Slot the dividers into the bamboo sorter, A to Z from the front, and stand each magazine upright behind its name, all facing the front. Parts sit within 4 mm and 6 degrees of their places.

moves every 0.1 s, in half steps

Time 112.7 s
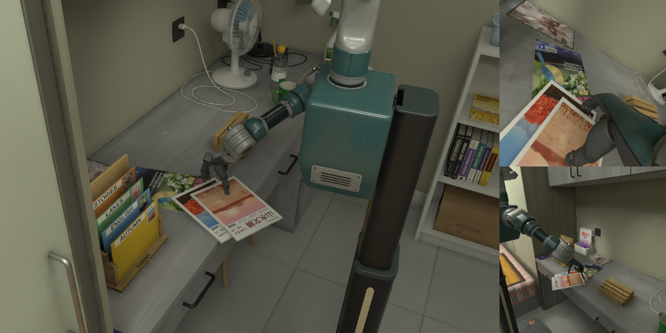C536 R486747570510599497431509572088t515495624i524598625m506599625r490540566l478539560e563671600

R556466451527440473500e496480510
R562472448531434471500e494488506
R564474448532432470500t500504500i500496500m500497500
R564478448532432467500t500509500i500490500m500491500
R563482450532432467500t500513500i500487500m500487500
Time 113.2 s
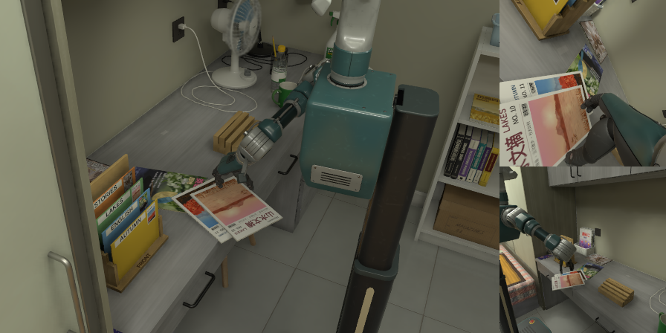C536 R502739560526591533406517528081t515499624i524594625m506596625r490540566l478539560e560669601

R560488450532432467500t500513500i500487500m500487500
R557492453534432466500t500512500i500487500m500488500
R555498453535432467500t500512500i500487500m500488500
R553504454535434467500t500510500i500488500m500488500e466536475
R550514451535434464500t500509500i500495500m500489500e460540469
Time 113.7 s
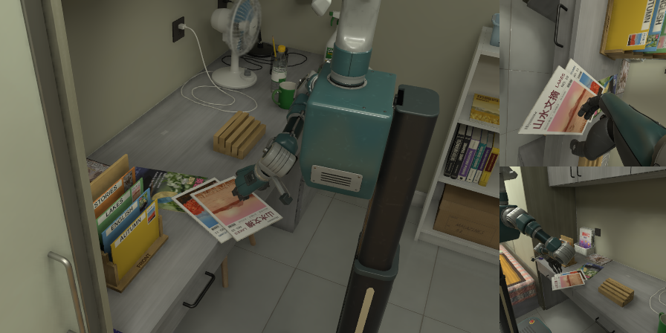C536 R516737549518568571412543481042t515518624i524573625m506576625r490540566l478539560e554677596

R548520451535434464500t500508500i500496500m500496500e459544462
R546528450535434464500t500502500i500497500m500496500e461548454
R545534449536436466500t500503500e460550447
R542542446538436464500i499499500r500500499e458552440
R539548446538438464500t500501500r500499500e470554434
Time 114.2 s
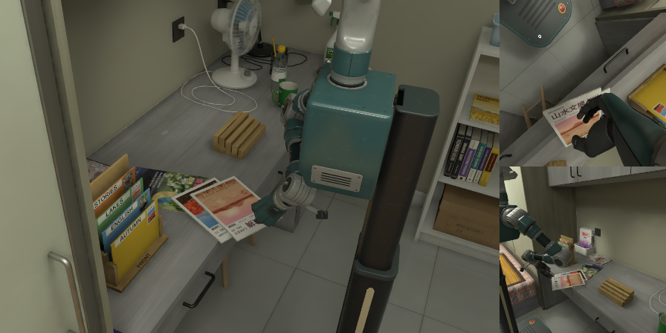C536 R526743538487540591449576459029t515524624i524568625m506569625r490540566l478539560e544690583

R538556444536438463500t500503500i500499500m500499500r500500499e503560433
R539560443536438463500t500501500i501500500m500500501r500500501e526560433
R537562442535440464500e522552432
R530560446534444466500t500499500e502540432
R518552459528454471500m500500499e498528448
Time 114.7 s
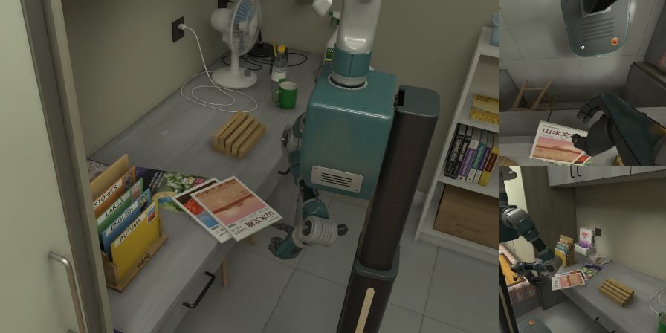C536 R533757524449521583496596473028t515526624i524568625m506569626r490540567l478539560e545703565

R505542477521464476500i499500500m500500499e508518472
R485524510511480486500e507498507
R467508537506492494500
R458500549
R465498541
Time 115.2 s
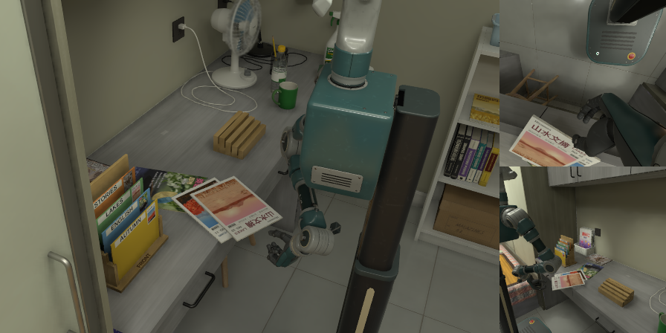C536 R528763527437518576510598485029t515525624i523569625m506569625r490540567l478539560e545703566

R479498524
hold
hold
hold
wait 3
R494498509t500505500i500496500m500496500
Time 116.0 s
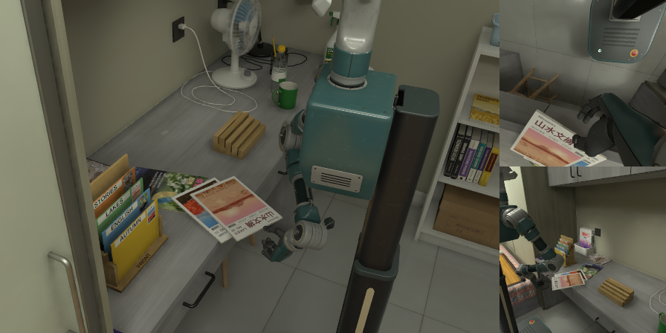C536 R526763530438518576510598484029t515525624i523569625m506569625r490540567l478539560e544701569

R486498520500498500500
R481498529i500496500m500496500
R481498526t500503499i500499500m500499500r500500499
R482498521t500507498i500497499m500497499r500500498l500500498
R483498520t500501500i501500500m501500500r500500499l501500500
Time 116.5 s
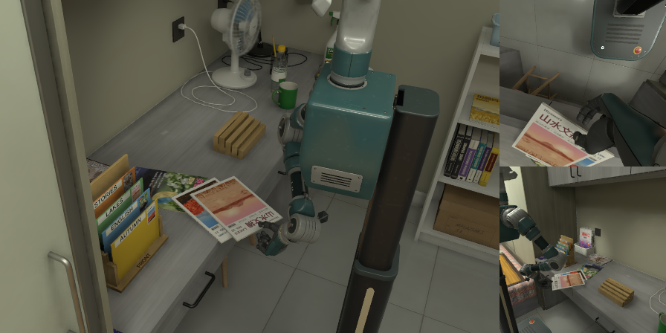C536 R521762536437519575510598484018t515532624i523564625m506564625r490540566l478539559e543697574

Rt500504499i500498499m500498499r500500499l501500499
Rt501507498i499496499m500496499r500500497l500500497
R501500499t500499500i500501500m500500501r500500501l500500501
Rt500501500i500500501m500499500r499500500l500500501
Rt499498502i501500501m500498501r500500502
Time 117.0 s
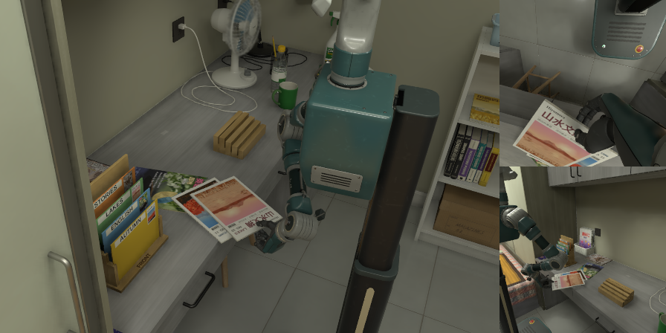C536 R520762538437519575510598484012t515535623i523563625m506562625r490540565l479539559e543696575

Ri500497501m500496501r500500501l500500501
Rt500501501i500496500m500496501
Rt500503500i500495500m500495500
Rt500504500i500495500m500494500
Rt500504500i500495500m500494500
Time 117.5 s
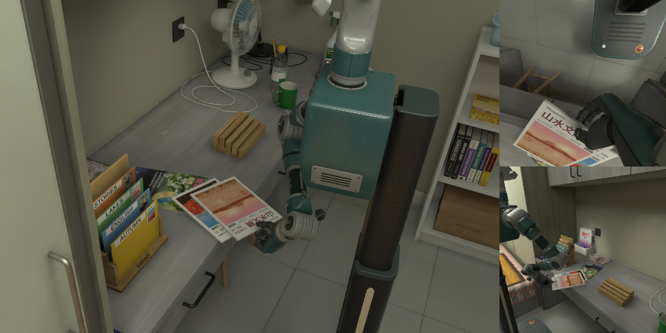C536 R520762538437519575510598484004t515537624i524557626m506555626r490540566l479539560e543696576

Rt500502500i500495500m500499500
Rt500499500i500494500
Rt500505498i499498499m500496498
Rt501510497i499497498m499493497r500500498l500500498
Rt501515495i498496497m499492497r500500497l501500497
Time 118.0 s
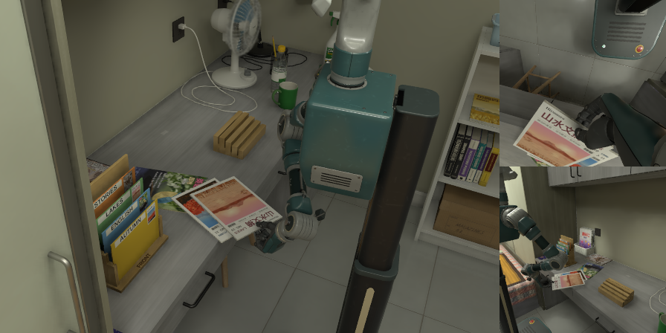C536 R520762538437519575510598484001t515538624i524554626m506554626r490540565l478539559e543696576

hold
Ri499494498r500500497l501501497
Rm500492496r500500497
Rl500500498
Rr500500497l500500498
hold
Rr500501497l500501498
R499498499
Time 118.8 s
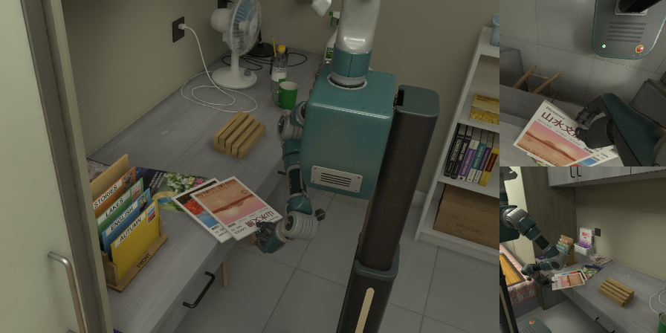C536 R520762538437519575510598484000t515539624i524554625m507554626r490540559l479540554e543696576

R497492503t501511497i498495498r500501498l500501498
R493484507499500499500m499493497r500501498l500501498
R487468516494500494500t501510497
R479454524490500493500r499501499e491456547
R469436537487500490500r499502499
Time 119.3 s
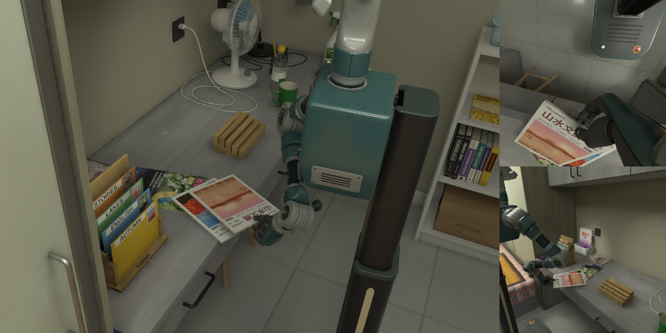C536 R517757541438523575513597481001t515539624i523554625m506554626r490541556l478542551e542691581

R462424547486498489500
R457412556483500486500i500496498
R454404559481500485500
R451400559479500482500
R451398559479500482500m499494497
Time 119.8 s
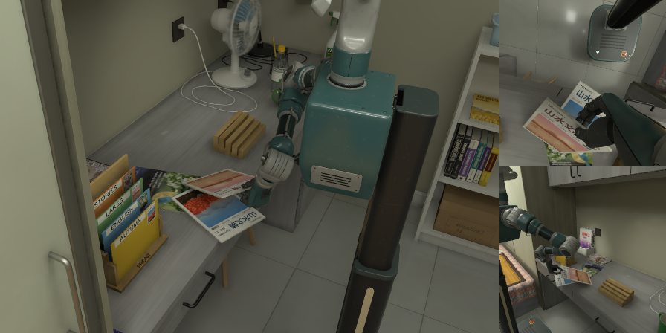C536 R507736555442543569526590466001t516538625i524555625m506553626r490543556l478542551e545667600

R450398560477502480500
R450402560474504481500
R447408563471510481500
R444416566470516479500
R439424569467526479500
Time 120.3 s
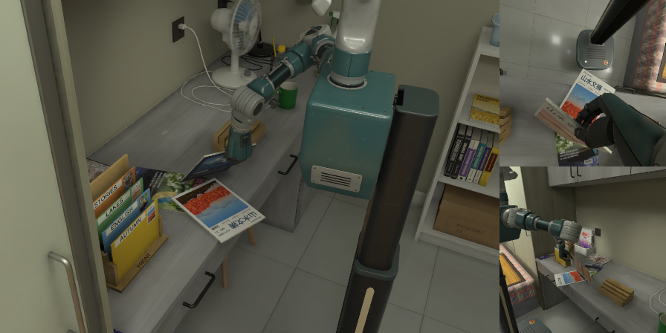C536 R494713571456567559538574444001t516538625i524554625m506553625r490543556l478542551e556643609

R436434571463532481500
R436444571460538481500e492474503
R439450569457544484500e480482500
R443450559457548486500
R451448547460552489500
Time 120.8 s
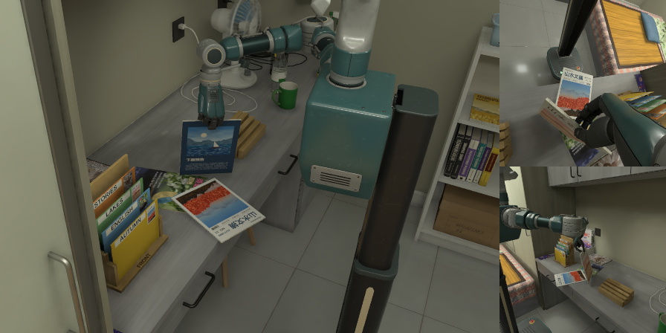C536 R479700588486590541522543412001t516537625i524554625m506553625r490543556l478542551e553637610

R461444532466556492500t500511496m500496498
R468440516470560496500
R476436499475562500500
R481430487477564503500
R484430479477564506500
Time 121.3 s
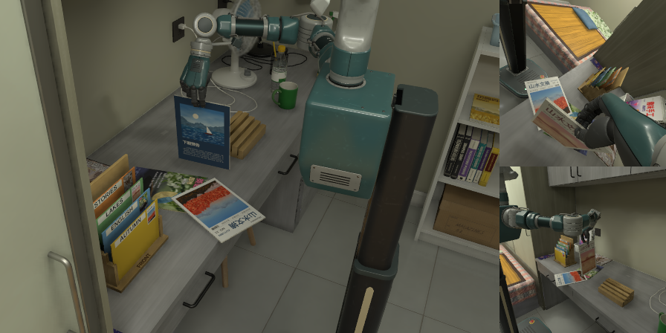C536 R471686591503598518473518405001t516538624i524554625m506553625r490543556l478542551e553635610

R483432475480564509500
R481434473482564510500
R480434469483564512500
R478436465483566514500
R478438462486566517500e538482501
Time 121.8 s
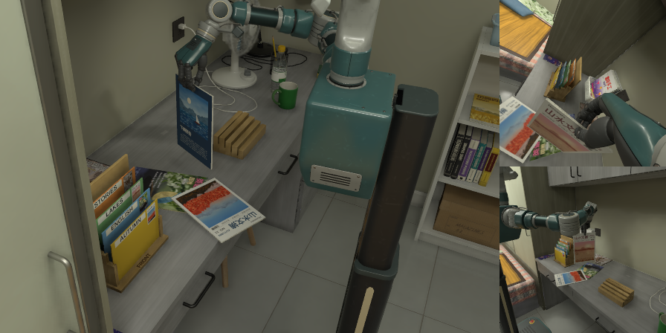C536 R466669584499600501425499433001t516538624i524554625m506553625r490543556l478542551e562632610

R478438459489566517500
R475438456490566516500
R474440452492566514500
R470440448495566514500
R467440442497566511500
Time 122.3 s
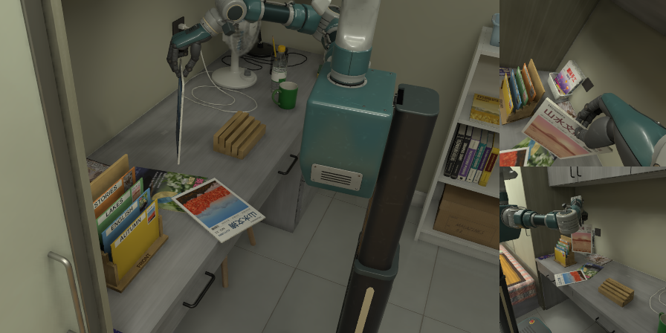C536 R458654573484599499403484485001t516538624i524555625m506553625r490543556l478542551e563629610

R464440437499564507500e407478493
R460442427499558504500e382464483
R457446416499548499500
R454450404499538496500
R451456393499528493500t499510496
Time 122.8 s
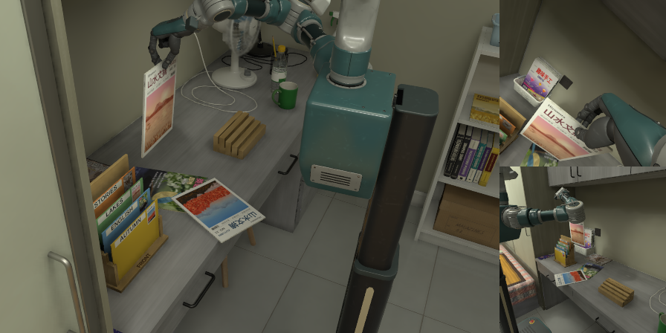C536 R447641555482598506406481530001t516538624i524555625m506553626r490543556l478542551e532621604

R449466383497516492500
R449474378497508492500e383458417
R449484375499502493500
R448490376499500496500
R451498385499498496500
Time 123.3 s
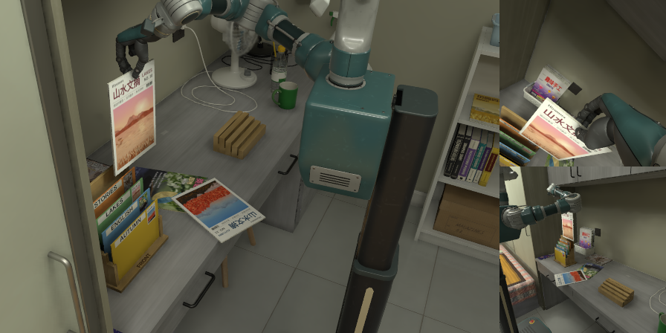C536 R434635526489599506408487537001t515538624i524555625m506554626r490543556l478542551e503612583

R455500397499500499500
R464502417e452490431
R472504434e465492444
R483502458e478494462
R490500473
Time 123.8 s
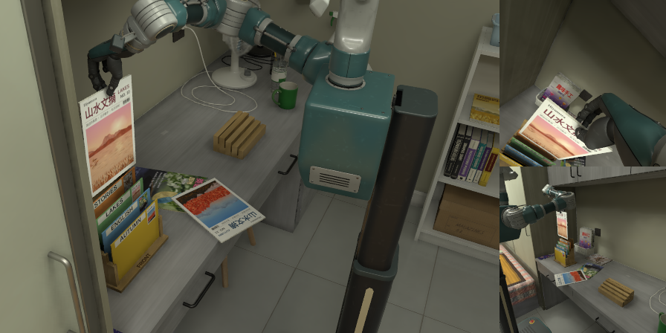C536 R425636506490599506408488538001t515538624i524555625m506554626r490543556l478542551e491609566

R496498487
R501500493
hold
hold
hold
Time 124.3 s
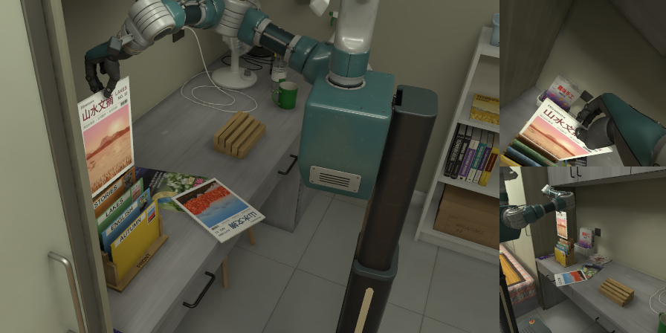C536 R424636505489599505408488538001t515538624i524555625m506554626r490543556l478542551e490609565

hold
hold
R500502497
R500506497501500499500
R500514500503500497500
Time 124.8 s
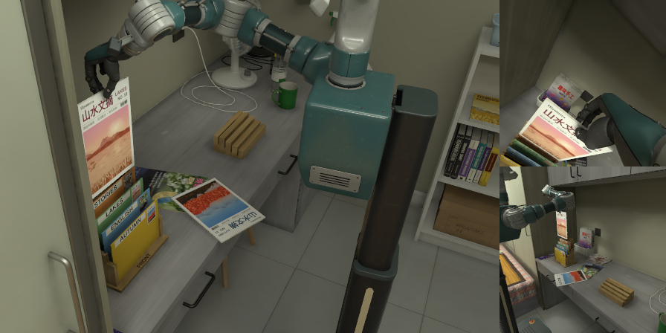C536 R424637505490599505408488538001t515538624i524555625m506554626r490543556l478542551e490610565

R500518500
R500524500503498497500
R499528499
R497530500504500499500
R494528500
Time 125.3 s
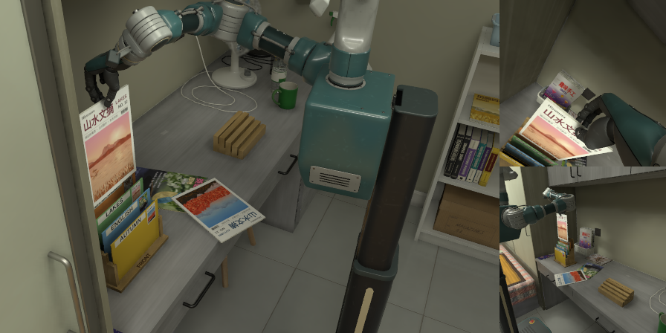C536 R423643506492599508408489537001t515538624i524555625m506554626r490543556l478542551e489613565

R496528499
R497528500
R497528500
R497528500
R499526499
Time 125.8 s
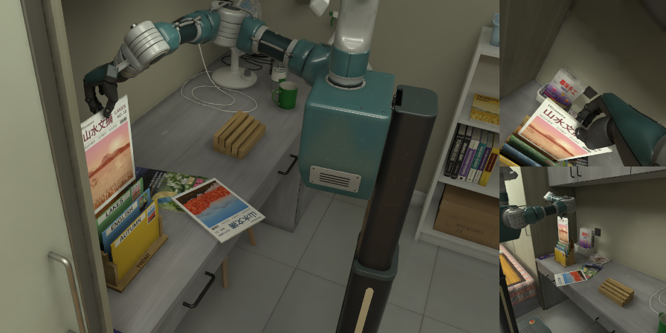C536 R422651507492599508408489537001t515538624i524555625m506554626r490543556l478542551e489617566

R499522499
R500516497e501506504
R503512497e500500500
hold
R503500497
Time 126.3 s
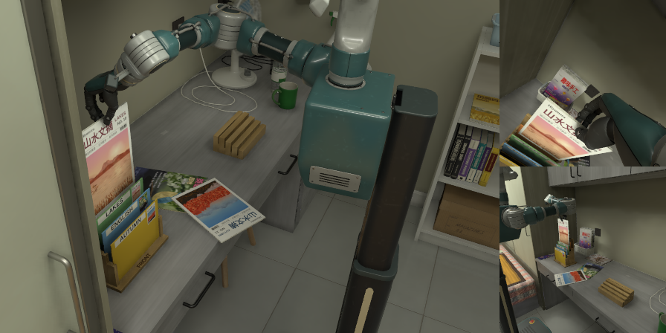C536 R421655507492599508408489537001t515538624i524555625m506554626r490543556l478542551e489618566

hold
hold
hold
hold
hold
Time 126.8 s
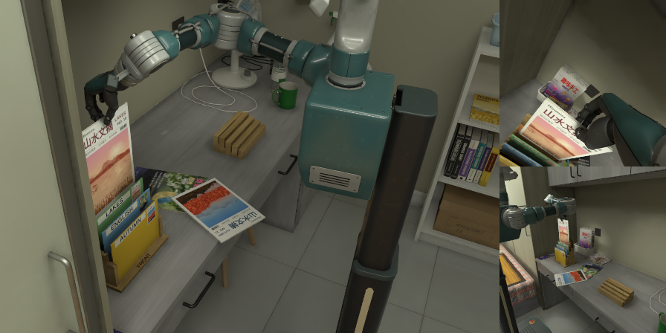C536 R421655507492599508408489537001t515538624i524555625m506554626r490543556l478542551e489618566

R506514494
R507532493501500499500
R510546493
R510550493500500497500
R510552493500500497500
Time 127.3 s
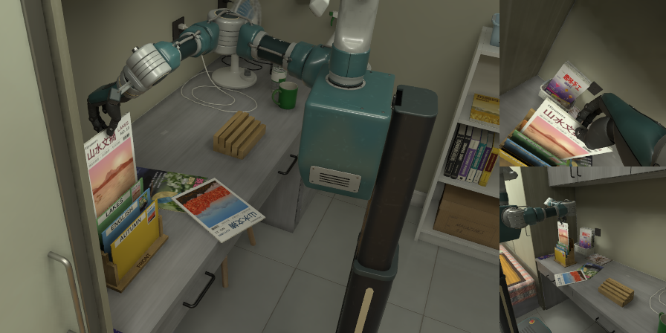C536 R423663506493599509407490537001t515538624i524555625m506554626r490543556l478542551e488623566

R506556494500500497500
R506554494
R504554496e499522499
R503550497499500499500
R501544499
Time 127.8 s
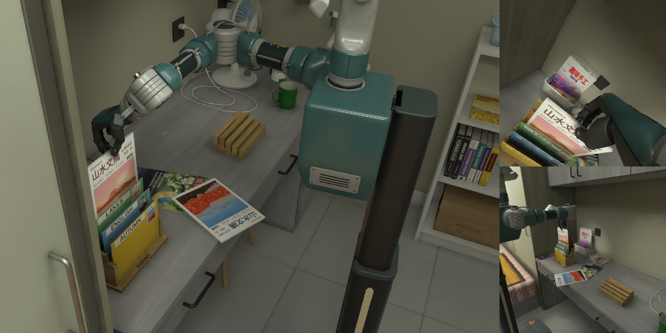C536 R424677506495600508407492536001t515538624i524555625m506554626r490543556l478542551e488629566

R501538499
R503534497
R503520497
hold
hold
hold
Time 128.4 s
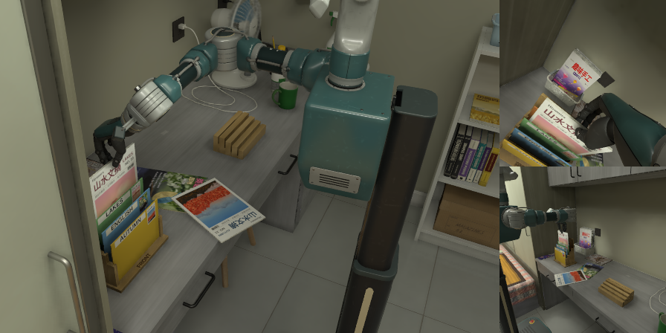C536 R424684506495600508407492536001t515538624i524555625m506554626r490543556l478542551e488633567

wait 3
R501506499
R501512499
R501514499
R501512496
hold
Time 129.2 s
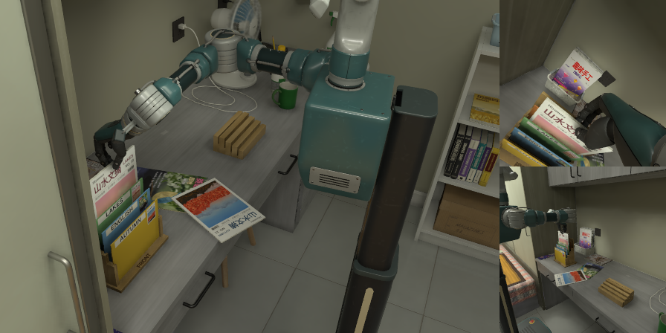C536 R424686506495600508407492537000t515538624i524554625m506553625r490543556l478542551e488635567

R500506497
R493506501
R484506504
R482506507
R482506507
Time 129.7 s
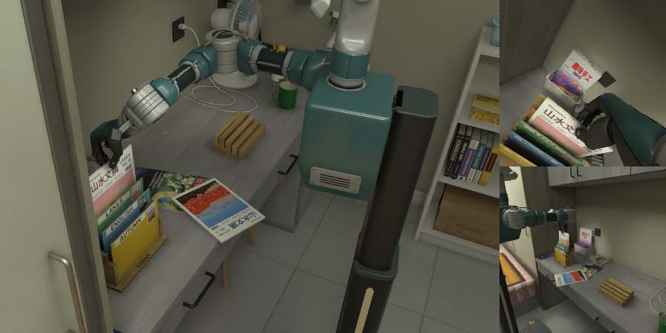C536 R421686507495600508407492536000t515539624i524554625m506554625r490543556l478542551e488635566

hold
hold
R503504497
Rt501510497i498495498m500494497
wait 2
R503506497t500505499i500498500m500497499
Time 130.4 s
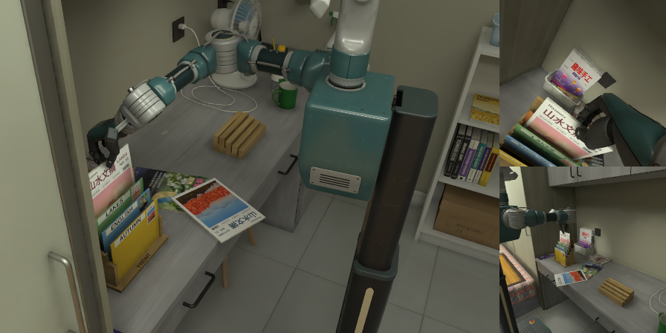C536 R419686508495600508407492537000t515539624i523555625m507554625r490543556l478542551e488635566

Rt500500499i501500500m499500500
Rt500499500i501501500m500501500
Rt500498500i500502500m500502500
Rt500498500i500502500m500502500
Rt500497500i500503500m500503500
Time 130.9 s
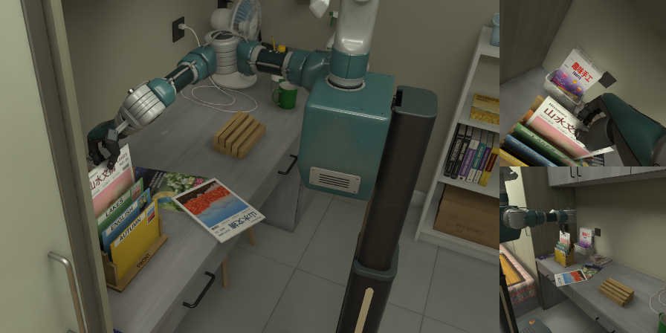C536 R419687508495600508407492536006t515536624i524557625m506556626r490543556l478542551e488636566

Rt500497500i500503500m500504500
Ri500503500m500505500r500499502l500499501
Rr500498506l501498505
Rt500499500i500502500r500498505l500498504
R500486497r500498504l501499506
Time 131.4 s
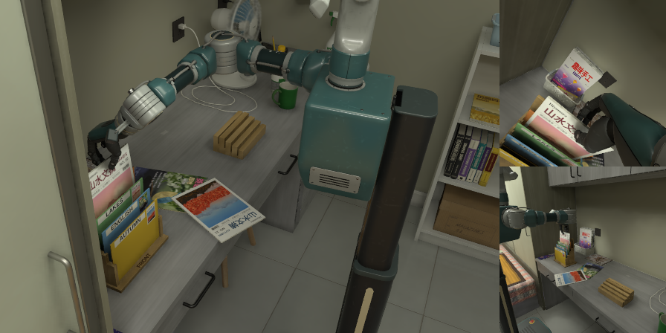C536 R419687508495600508407492536013t515533624i524561625m506561626r490541561l478540555e488636566

R501466496r500498504e499480499
R509448511t500494500i500506500m500505499l501500504e504466513
R519442535t500492500i500507500m500507499r500500502l500500502
R533456569m500506500r500500502
R545474597r500501501
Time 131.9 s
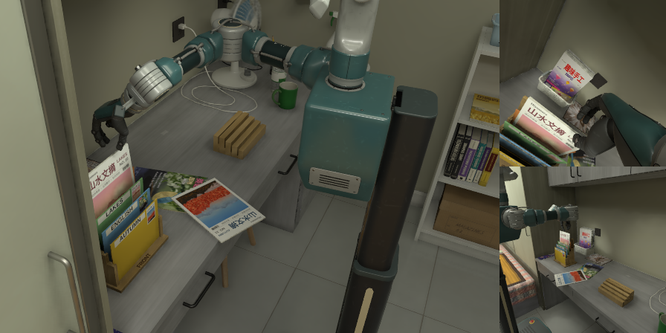C536 R424676517495600508407492536027t515526624i524568625m506568625r490539565l478539559e492629573

R552494615501500501500r500501501e578500595
R554502620503500503500r500501501e590500594
R555510615506500508500e597504587
R558526610510500518500
R562540588519494518500
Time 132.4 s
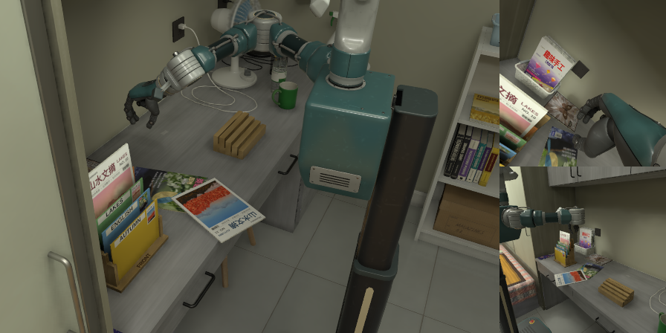C536 R437679547486598513408482536028t515525624i524568625m506568625r490540566l478539559e515631596

R570562551530482507500
R574578513539472491500e534520517
R576588488545464480500e507518501
R579592476548460471500e489518492
R582594474548460468500e477524486
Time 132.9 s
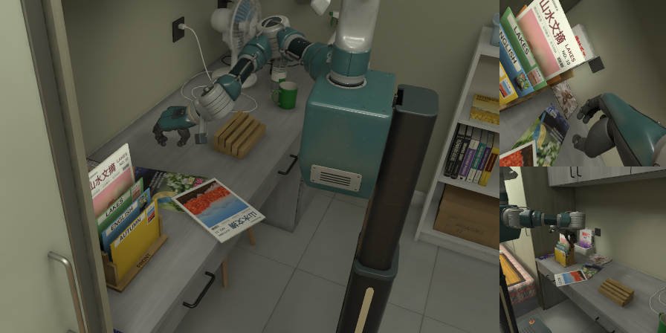C536 R456699550490590543401488502028t515525624i524568625m506568625r490540566l478539559e523637600

R580588475548460468500e467522479
R580586475548458468500e463526475
R579582476548458468500e459532468
R579582474546458467500e453536462
R576578474545458466500e450540454
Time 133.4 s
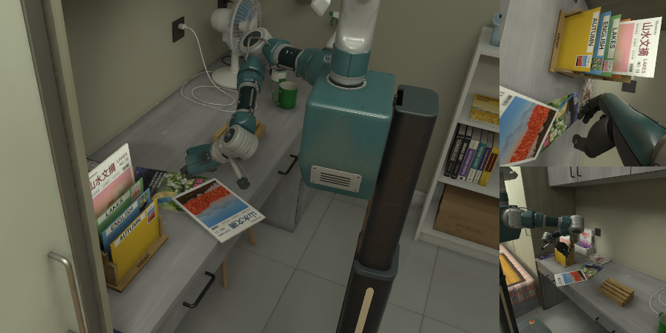C536 R476720546491568573408522468028t515525624i524568625m506568625r490540566l478539559e513644593

R575576472545458466500e447542448
R575574472545458466500e458558448
R572570472543456464500e477574449
R572568472542456463500e495584456
R570566471541456464500e505586455
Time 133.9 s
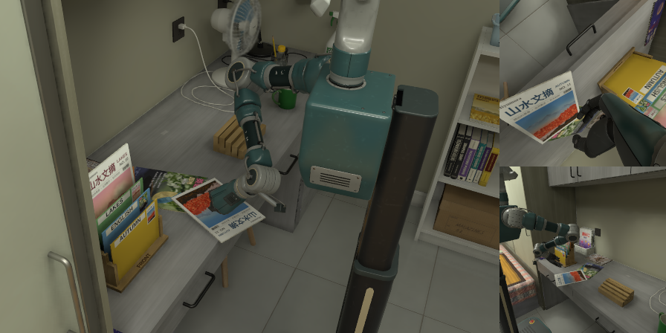C536 R494737540476541588437562454028t515525624i524568625m506568625r490540566l478539559e505660580

R569564467541456464500e518592456
R565564465539456463500e531592460
R565564465539454463500e542590463
R563562464536454463500e548584463
R563560461536454463500e553580463
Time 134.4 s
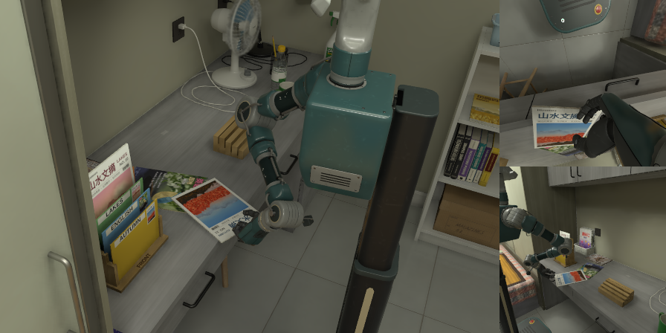C536 R509752532452522585479591464028t515525624i524568625m506568625r490540566l478539559e512683569

R560560461535456461500e556574463
R552554467531458466500e558562470
R538544478525464471500e552544481
R514530497520474480500e541524501
R489516517e530502524
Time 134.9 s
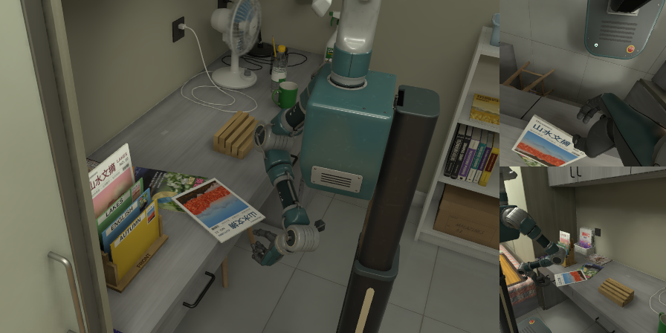C536 R517763526433517572510598486028t515525624i524568625m506568625r490540566l478539559e525697562

R478504523503496497500e520492531
R485500516
hold
R501498499500500500500
hold
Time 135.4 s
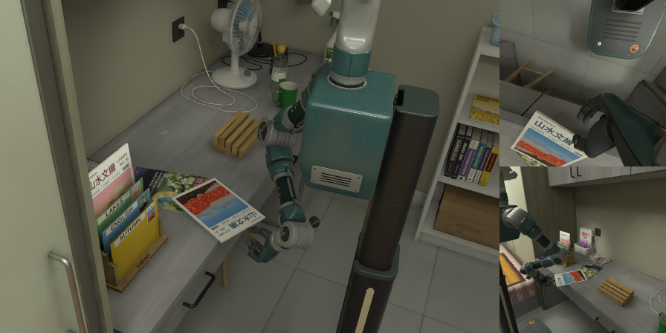C536 R514763529432518572511598486028t515525624i524568625m506568625r490540566l478539559e528696566

hold
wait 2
R493500507
R485500516t500501501i500498500m500497500
R480500523t500504501i500496500m500495500
R480500523i500496500
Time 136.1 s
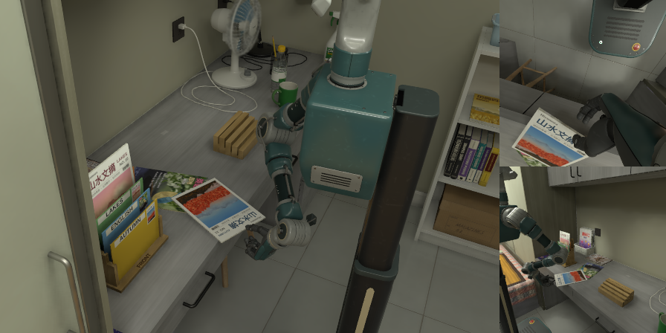C536 R512763532433518572511598486025t515526625i524567625m506566625r490540566l478539559e527694569

R480500520503498500500t500502500i500499500m500499500
R483500517t501507498i499497499m500497499r500500499l501500499
R485498516500500500500t500503499i499500500m500499500r500500501l501500500
R486498514t501507499i499497500m500497499r500500499l501500499
R492498509t501509498i500496499m500496498r500500497l500500497
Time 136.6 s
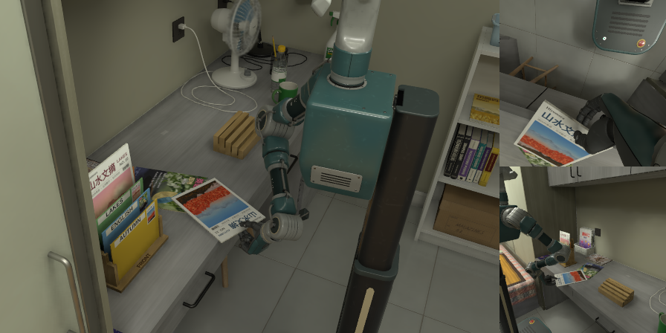C536 R507763537432518571511598486015t515533624i523564625m506562625r490540566l479539559e526691572

R497500503t500498500i501500500m500501500r500500501l500500501
Rt499495501r500500501
Rt499497502i500501501m500500502
Ri500497501m500496501
Rt500504500
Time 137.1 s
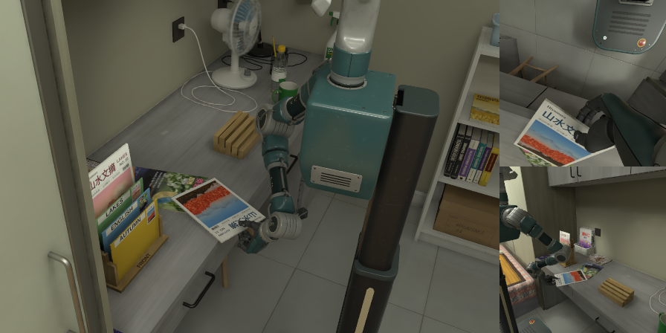C536 R507763538432518571511598486013t515533625i524562625m506561626r490540566l479539560e526691573

Rt500506500i500495500m500494500
Ri500494500m500494500
Rt500504500i500494500m500494500
Rt500500499i500494500m500499500
Rt500503499i500498499m500497498
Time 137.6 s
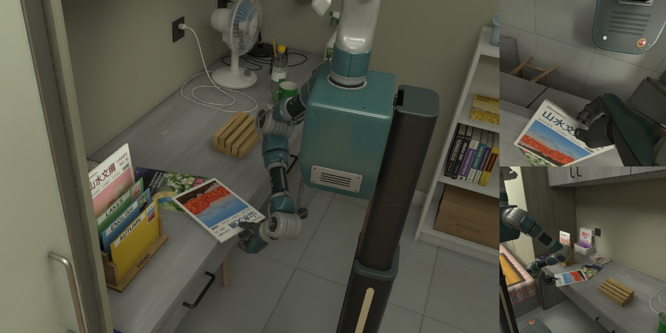C536 R507763538432518571511598486003t515537625i524555626m507555627r490540566l479539560e526691573

Rt501508497i499497498m500495497r500500499l500500499
Rt501514496i499496498m499494497r500500497l500500497
Rt501515495i498495498m499493497l501500497
Rr500500497
Rt501513496i498494498r500500497l501501498
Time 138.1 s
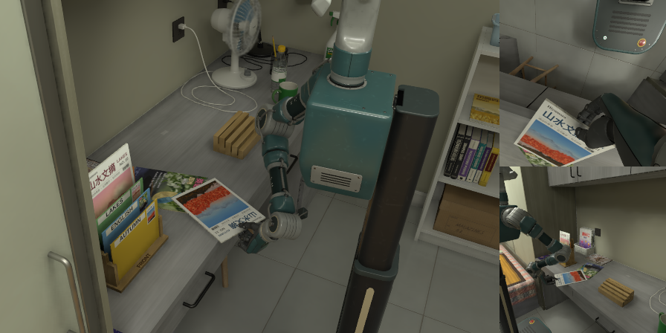C536 R507763538432518571511598486000t515539624i523555625m506554626r490540562l479540556e526691573

Rl500500498
Rt502512496r500500497l500500498
Rr500500497l500500498
hold
Rr500501497l500501498
R501494499
R501486499499500499500
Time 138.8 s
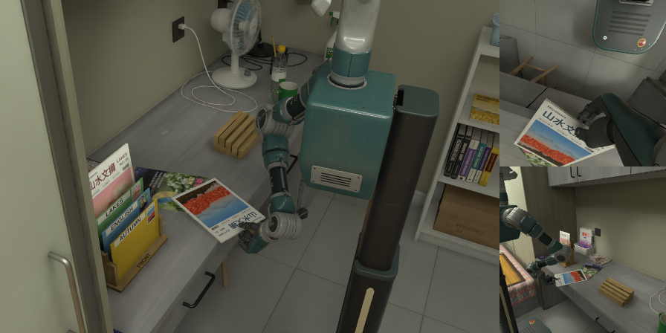C536 R507763538432518571511598486000t515539624i523555626m506555626r490541558l478541553e526691573

R499472501496500496500t501511497i500495498r500501499l500501498
R497454503493500493500
R493432507490500490500t501510496r499501499
R490414513487500487500r499501499e492438557
R483400520483500486500e495420568
